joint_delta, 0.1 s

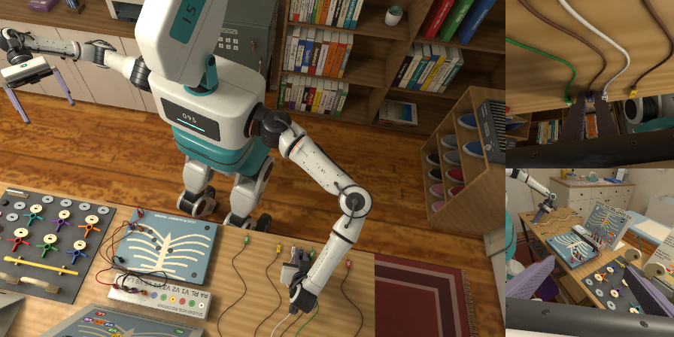R joints 138 115 -100 98 -42 100 -55, 309 -431 353, 42 79 -44, 88 -47 0, 128. L joints 84 73 -117 82 -69 99 22, 235 462 17, -67 -21 -71, 30 -95 0, 17. Torso joints 318. Base. Camera 639 459 1145, -48 -24 -84, -47 88 2

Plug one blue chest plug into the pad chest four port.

L500500500500500500500483 B500500500
